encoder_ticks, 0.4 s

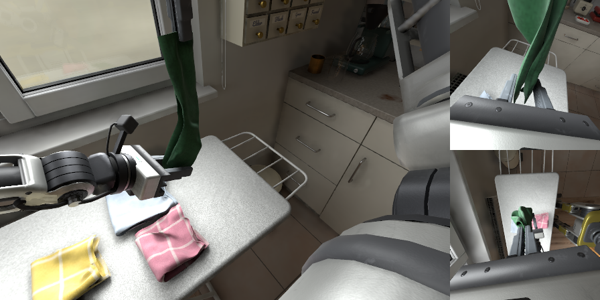R joints 131 41 -103 86 -61 106 -54, 437 -219 1262, 0 0 -100, -98 -17 -1, 4. L joints 100 8 -124 96 -104 -1 -158, 420 -166 1007, 11 -84 -53, -99 -13 0, 34. Torso joints 475. Base. Head -37 43. Camera 106 -50 1353, 58 -44 -68, -60 -80 0
3534,2515,879,3025,1358,3257,1430,4,3188,2142,642,3139,868,2040,247,34,475,0,0,2048,1625,2537

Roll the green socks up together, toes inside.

3534,2515,879,3025,1358,3257,1431,0,3188,2143,643,3139,868,2040,246,22,475,0,0,2048,1625,2537
